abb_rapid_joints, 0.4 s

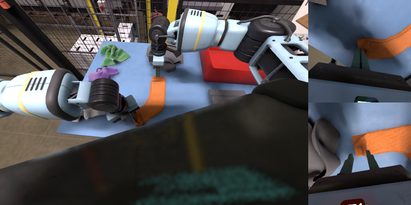R joints 111 31 -93 87 -94 84 -15, 558 -159 63, 0 1 -100, -95 32 1, 38. L joints 112 25 -102 124 75 -73 114, 355 32 46, 3 -15 -99, 21 -96 16, 2. Torso joints 405. Base. Head -17 63. Camera 175 -19 489, 43 -13 -89, -30 -95 0
T_ROB_R: MoveAbsJ [111.1,30.9,-92.6,86.6,-94.2,84.0,-15.1], vmax, fine, tool0;
T_ROB_R: g_MoveTo 38.3;
T_ROB_L: MoveAbsJ [112.1,25.2,-101.7,124.4,75.4,-72.9,113.8], vmax, fine, tool0;
T_ROB_L: g_MoveTo 2.3;
Set_torso [404.8];
Set_base [0.0,0.0,0.0];
Set_head [-17.3,63.0];

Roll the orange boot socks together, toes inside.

T_ROB_L: MoveAbsJ [114.8,14.0,-101.6,115.4,85.2,-83.3,114.9], vmax, fine, tool0;
T_ROB_L: g_MoveTo 0.0;
Set_base [0.0,0.1,0.0];
